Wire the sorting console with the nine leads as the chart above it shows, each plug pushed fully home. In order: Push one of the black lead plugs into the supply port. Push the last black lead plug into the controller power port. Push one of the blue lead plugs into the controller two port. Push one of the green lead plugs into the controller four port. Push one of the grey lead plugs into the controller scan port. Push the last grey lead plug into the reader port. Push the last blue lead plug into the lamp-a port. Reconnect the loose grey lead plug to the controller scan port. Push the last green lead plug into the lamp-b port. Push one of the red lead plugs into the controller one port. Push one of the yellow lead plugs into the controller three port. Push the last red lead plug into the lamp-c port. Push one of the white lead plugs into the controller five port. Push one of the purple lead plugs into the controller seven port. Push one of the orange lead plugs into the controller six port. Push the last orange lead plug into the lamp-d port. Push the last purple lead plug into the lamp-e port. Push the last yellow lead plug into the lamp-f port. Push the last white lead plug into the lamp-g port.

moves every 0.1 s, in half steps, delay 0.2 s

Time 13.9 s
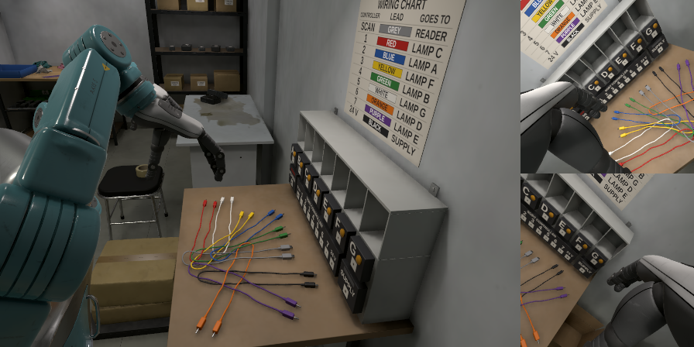C527 R468566380500600500599500514096t515488623i521606624m504606625e448550310 L431573461500600500401500485096t515512623i521394624m504394625e358576471

hold
R498496501 L500496500
R497488499e506498506 L498488501e501492504
R496476499e509492508 L496476499e500480506
R496464499e507480508 L496466499e496468506
R496456499499500498500e501474510 L496458499499500498500e492456503
R498448501e496470512 L497448499e494448500
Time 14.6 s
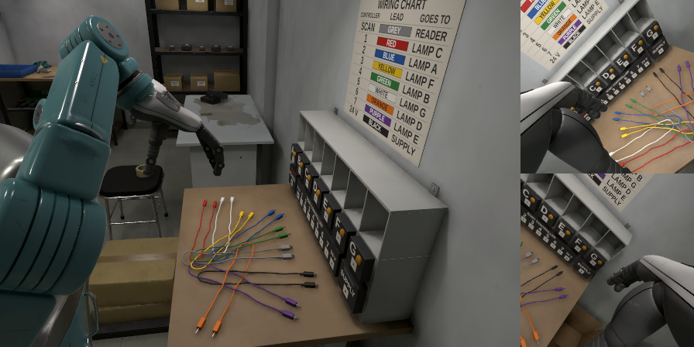C527 R467563379500600500599500514096t515488623i521606624m504606625e449549311 L431569461500600500401500485096t515512623i521394624m504394625e358574471

R500444500e492466513 L500444500e497444497
R500450500e492466507 L500450500e495446497
R500458500e493466504 L500456500e493452498
R500458500e492466503 L500458500e493452498
R500460500e492464503 L500460500e494454500
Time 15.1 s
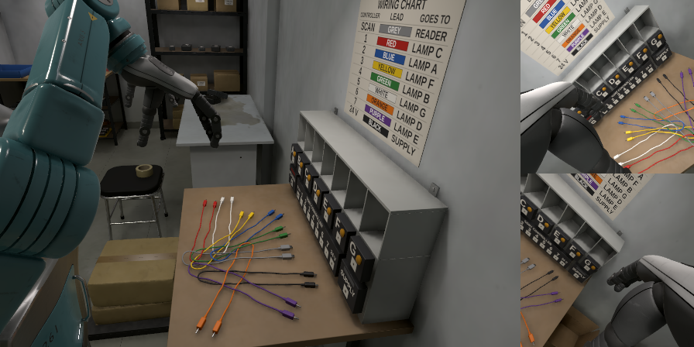C527 R466549379501600500599499514096t515488623i521606624m504606625e448540314 L430556461501600500401501485096t515512623i521394624m504394625e357560471

R502458499e492464501 L500458500e494454500
R501456502e491462503 L500458500e496452499
R501456502e491462503 L500456500e495450497
R500460500e492462501 L500458500e494452500
R502460499e494462500 L502458499e494452500
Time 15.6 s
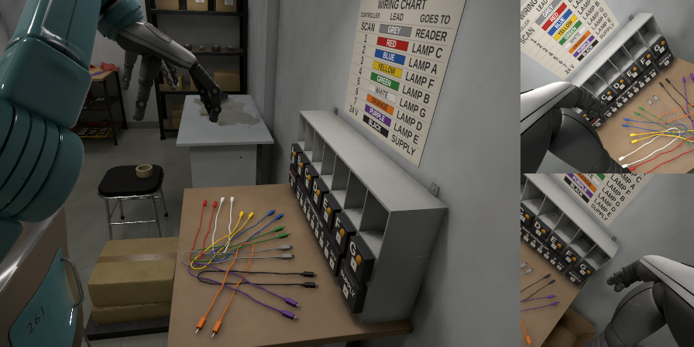C527 R467538379501600500599499514096t515488623i521606624m504606625e445531315 L430545461501600500401501485096t515512623i521394624m504394625e355547470

R502454499e491460503 L502456499e496450499
R501456502e491462503 L501458502e496450499
R501458502e492462503 L501458502e496452499
R503456501e492462503 L503456501e497450499
R502456499e492462503 L504456499e497450499
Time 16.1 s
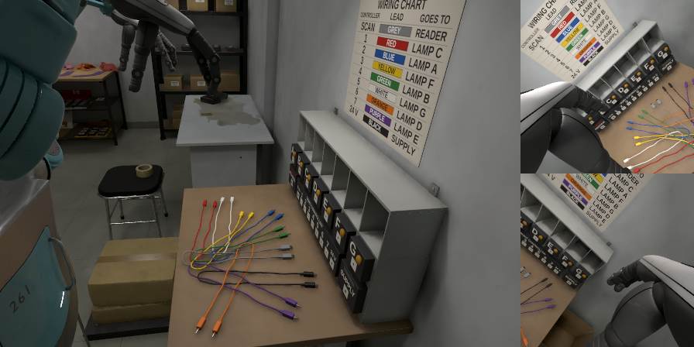C527 R467527379501600500599499514096t515488623i521606624m504606625e443520316 L430534461501600500401501485096t515512623i521394624m504394625e354534470

R504458499e494462502 L502458499e498452501
R502464499e497464499 L502462499501500502500e499456503
R503472501e501468497 L503470501e497462505
R504482501501500502500e501480497 L503482501e499478504
hold
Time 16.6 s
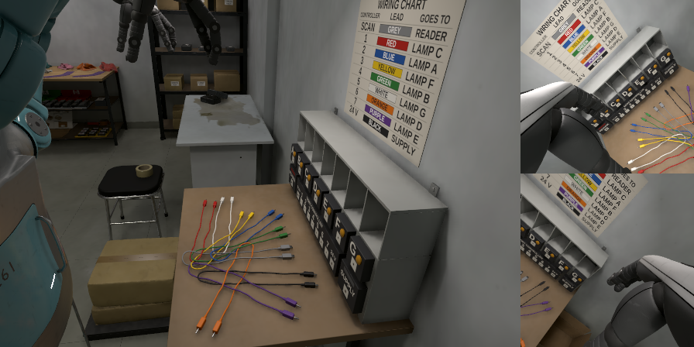C527 R467516379501600500599499514096t515488623i521606624m504606625e441510316 L431523461500600500401500485096t515512623i521394624m504394625e353521470

hold
hold
L500498500
hold
hold
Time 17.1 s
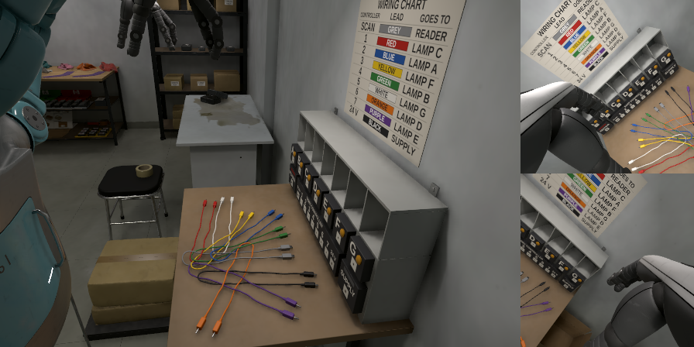C527 R468515380500600500599500514096t515488623i521606624m504606625e441508316 L431521461500600500401500485096t515512623i521394624m504394625e353519471

B500502498
B501509492
B502520484
B503530476
B504539469
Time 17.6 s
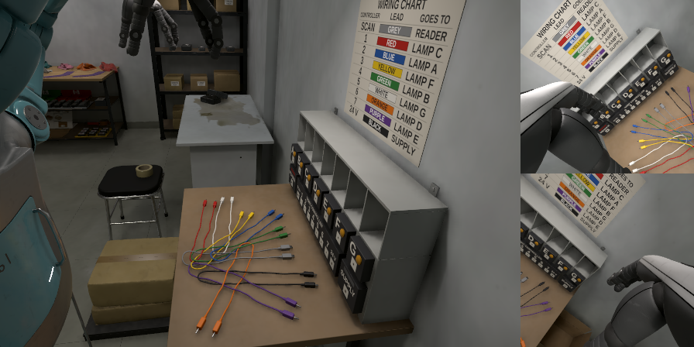C527 R468514379500600500599500513096t515488623i521606624m504606625e441508317 L432521461500600500401500486096t515512623i521394624m504394625e354519472

B506547463
B507554457
B508559452
B509563449
B509565448
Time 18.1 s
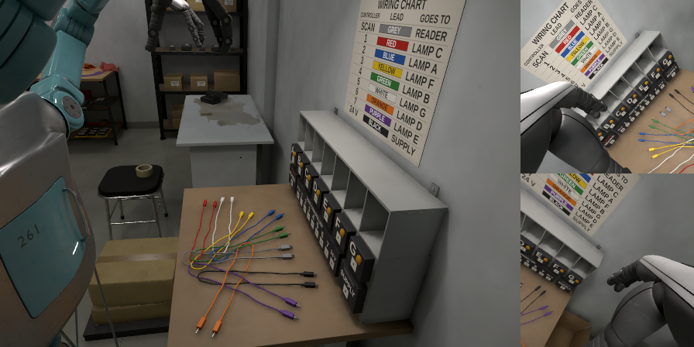C527 R472514391500600500600500499096t515488623i521606624m504606625e436508331 L448521478500600500400500501096t515512623i521394624m504394625e370518496

B509566447
B509564448
B508561450
B507557454
B507552458
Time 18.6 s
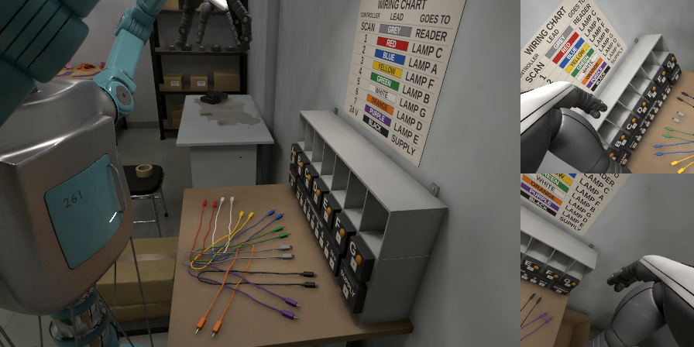C527 R480514407500600500598500479096t515488623i521606624m504606625e433508354 L474521496500600500402500521096t515512623i521394624m504394625e401518529

B506545464
B504536471
B503527478
B502517486
B500507494
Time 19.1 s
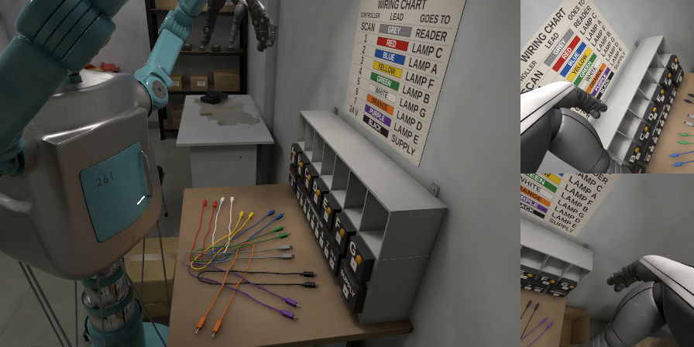C527 R488515416500600500594500465096t515488623i521606624m504606625e434508372 L495522506500600500406500534096t515512623i521394624m504394625e428518550

hold
hold
hold
hold
hold
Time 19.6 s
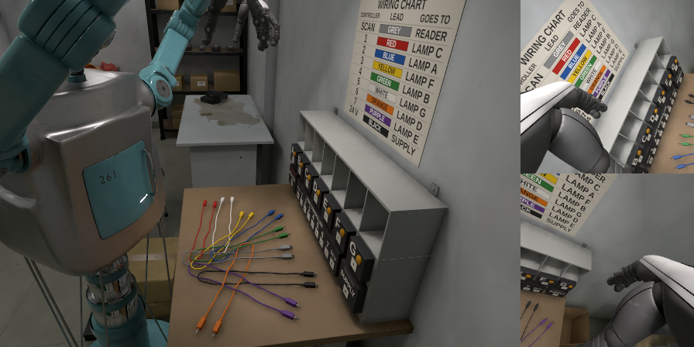C527 R488514416500600500593500464096t515488623i521606624m504606625e434508375 L496521505500600500407500536096t515512623i521394624m504394625e433519553

Li499500500m500505500
Li497500500m500529496
Li496500500m501553477
Li495500500m502553460
Lm501532455
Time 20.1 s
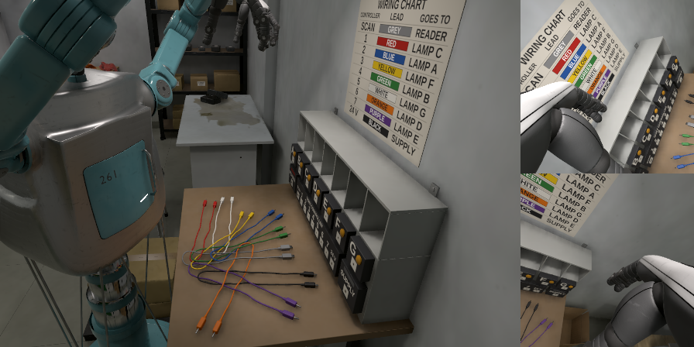C527 R488514417500600500593500464096t515488623i521606624m504606625e434508375 L497521506500600500407500536096t515512623i520394624m504403625e433519553

hold
hold
hold
hold
hold
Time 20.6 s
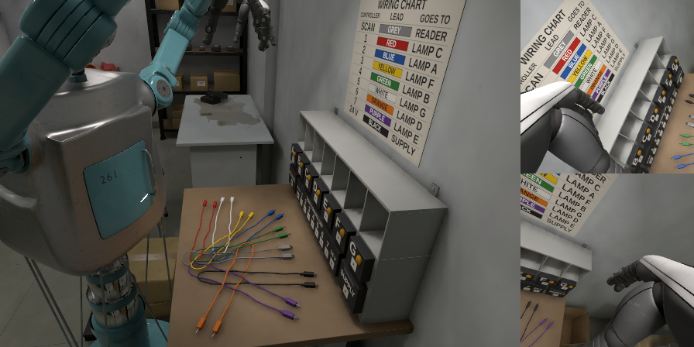C527 R488514417500600500593500464096t515488623i521606624m504606625e434508375 L497521506500600500407500536072t515512623i515395624m506456575e433519553

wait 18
R495518485503496497500e501506460
R491538467506492494500e499514416
R485560444510486492500e489522377
R479578431512482492500e474532357
R474592422515480493500e467554351
R473596418516478492500e465578358
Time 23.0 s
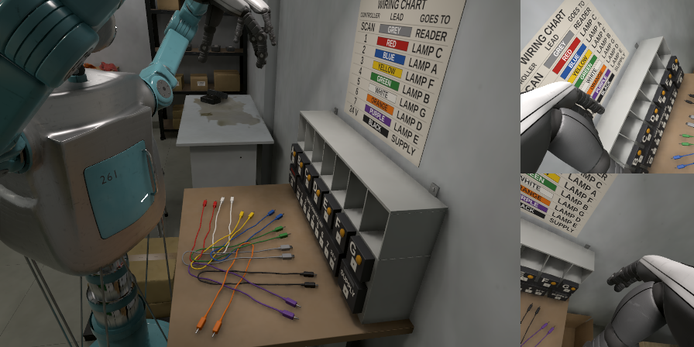C527 R486524409505600505596497471096t515488623i521606624m504606625e433510360 L497521506500600500407500536072t515512623i515395624m506456575e433519553

R473598418516478492500e458596367
R471600419517478494500e449612380
R468600422518478496500e435620393
R466600423518478496500e417614408
R465600425518478498500e396606423
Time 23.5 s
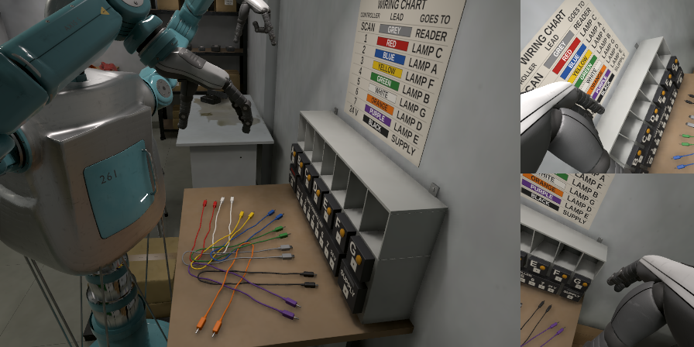C527 R479549388509597521599493489096t515488623i521606624m504606625e423532323 L497521506500600500407500536072t515512623i515395624m506456575e433519553

R461600429519478500500e380592439
R456602432519478500500e372580456
R454602437519478500500e369556474
R450598445518480503500
R448590452516482503500
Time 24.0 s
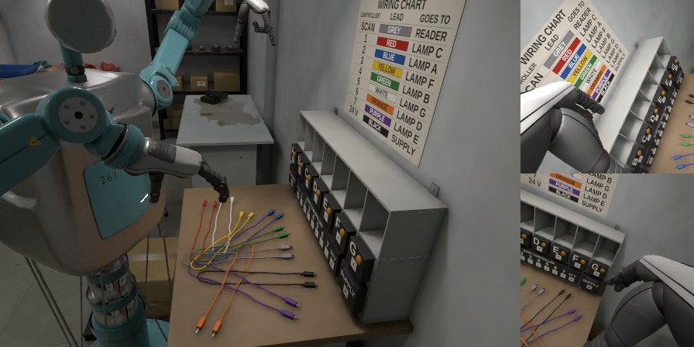C527 R469576370505592539599491508096t515488623i521606624m504606625e395558304 L497521506500600500407500536072t515512623i515395624m506456575e433519553

R452578463514484504500
R459564472509486503500
R470546480508490504500
R479532488505494503500
R489516493503496501500
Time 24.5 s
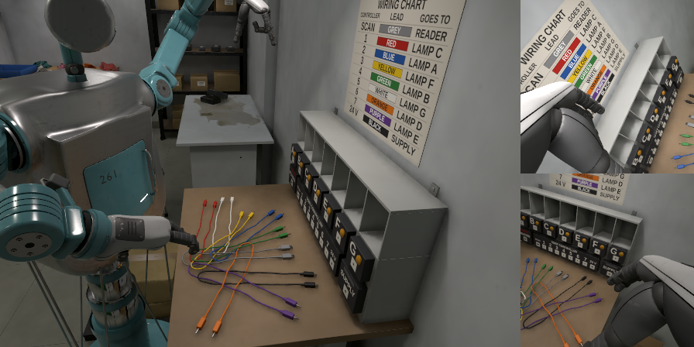C527 R456596360496586550597492522096t515488623i521606624m504606625e369564303 L497521506500600500407500536072t515512623i515395624m506456575e433519553

R495506497
hold
hold
hold
hold
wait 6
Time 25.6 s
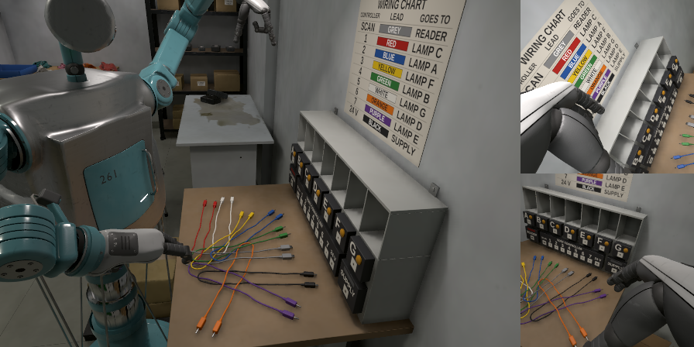C527 R454599359494585552597492524096t515488623i521606624m504606625e366563303 L497521506500600500407500536072t515512623i515395624m506456575e433518553

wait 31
L500502500
L506510500499502503500
L515526499497502503500
L525548500496504506500
L532568496494508508500
L537588490491512511500
L540606480490514514500e552576518
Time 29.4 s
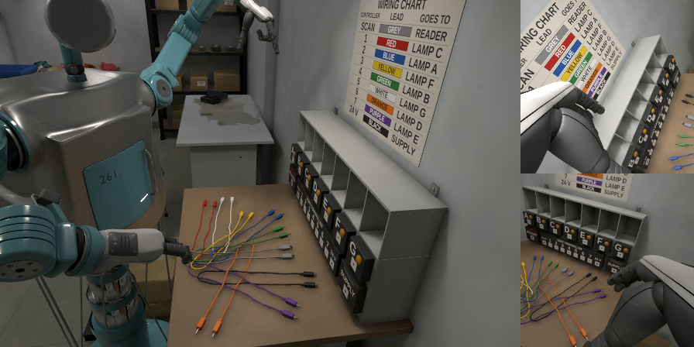C527 R454599359494585552597492524096t515488623i521606624m504606625e366563303 L500528506497600498408498538072t515512623i515395624m506456575e436522554

L536622469488518515500e559590514
L527632455486520515500e554602511
L516636440484522514500e554612503
R500500500 L503634425482524515500e547614495
L488628413479526513500e542620486
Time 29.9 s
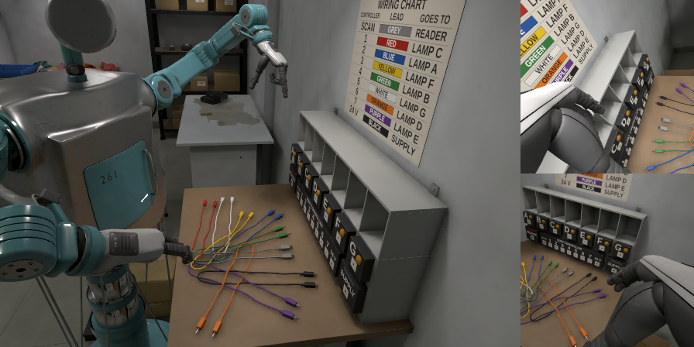C527 R454599359494585552597492524096t515488623i521606624m504606625e366563303 L508559497483598488415491553072t515512623i515395624m506456575e449542558

L475616405478526511500e535618478
L463600401477526508500e528614470
L455580401477526506500e520604466
L451566409477522506500e513594462
L452548419478520505500e507580464
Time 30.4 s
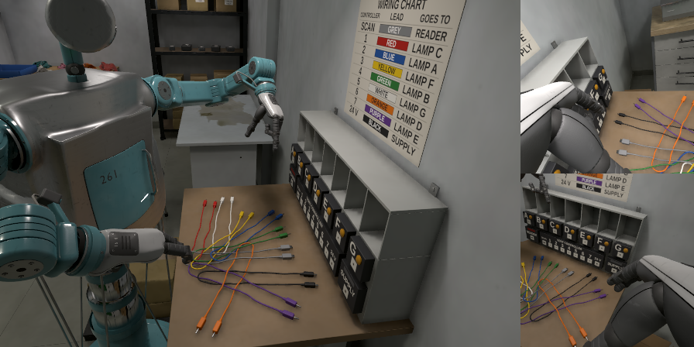C527 R454599359494585552597492524096t515488623i521606624m504606625e366563303 L502589473469592476431496572072t515512623i515395624m506456575e459572554

L454532433480516504500e502564468
L464520449484512503500e500548475
L476512466490508501500e499532484
L488506483
L496502495498500501500
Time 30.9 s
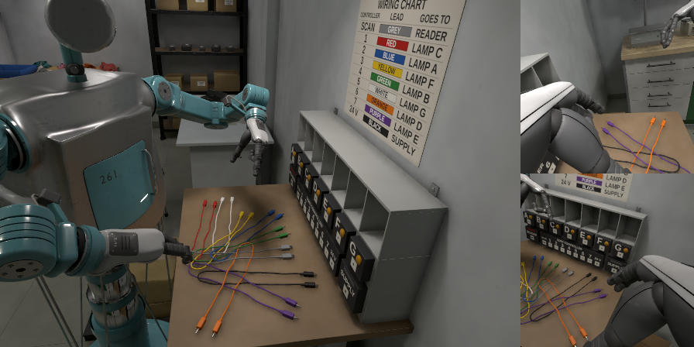C527 R454599359494585552597492524096t515488623i521606624m504606625e366563303 L491599454461586466443506582072t515512623i515395624m506456575e462592545

hold
hold
hold
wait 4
L511510490501504489500t500495502i500510502
L526522477501508477500t500490502i500516502
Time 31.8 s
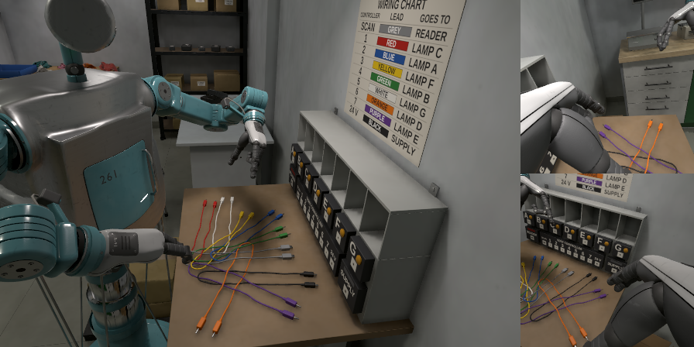C527 R454599359494585552597492524096t515488623i521606624m504606625e366563303 L490599453461585465443508582072t515512623i515395624m506456575e461594544

L542536463503512463500t500488501i500516501
L554546453505514452500t500488500i500511500
L562556446507516445500i500511500
L567562442508516442500i500512500
L569568441512516441500t500498498i500511500
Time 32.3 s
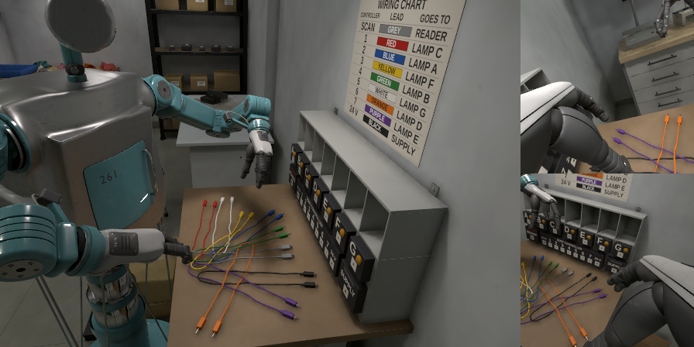C527 R454599359494585552597492524096t515488623i521606624m504606625e366563303 L499607446480593470453518587051t515501626i515412625m506456575e465598538

L569572441516518440500t500492500i500512500
L567578442519518443500t500488500i500505500
L567582442522516444500t500488500i500506500
L563588443523516448500t500490500i500504500
L560592446523516450500t500490500
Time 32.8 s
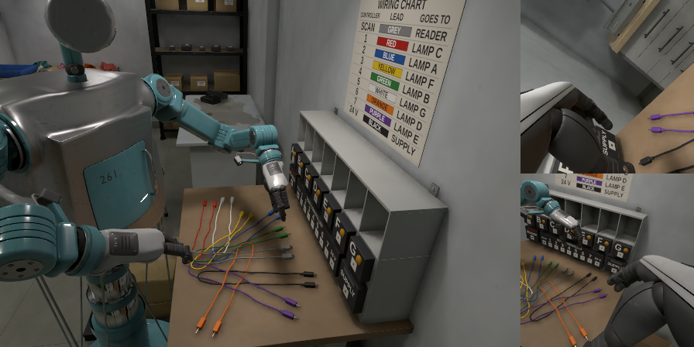C527 R454599359494585552597492524096t515488623i521606624m504606625e366563303 L519625432525595482480524595032t515489625i515428626m506456575e470607523

L556592452523514456500t500498500i500505499m500500499
L547590459523512463500t501487497i502515496m501500497
L536580469518510471500t500497500i499500500m501500500
L527570479512508479500t500493499i500504499m501500500
L513554489t501487497i501509497m500500498
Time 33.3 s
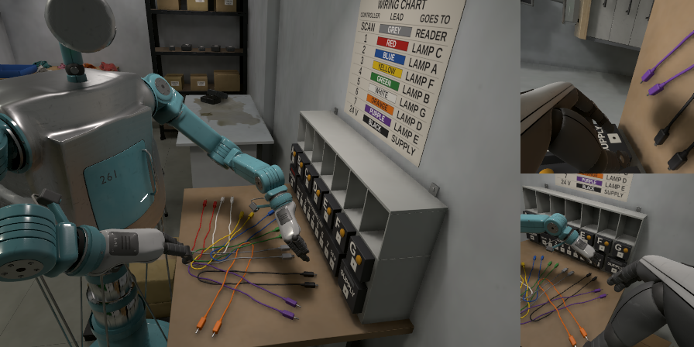C527 R454599359494585552597492524096t515488623i521606624m504606625e366563303 L535648419559580495500506600016t516477624i516437625m506456574e472613507

L505538496t499501501i499496501m499500501
L501520502t499504501i499492502
hold
hold
L500500500
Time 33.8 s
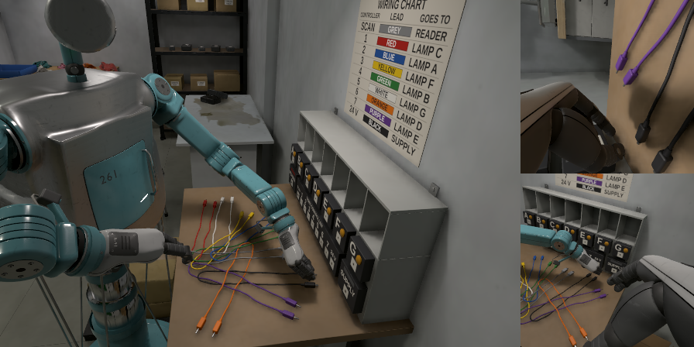C527 R454599359494585552597492524096t515488623i521606624m504606625e366563303 L539660416566575497504501600009t515470624i516437625m506457574e471615501

hold
L498512501502500499500
L496532499
L496546499
L496542499499500498500
L498528501
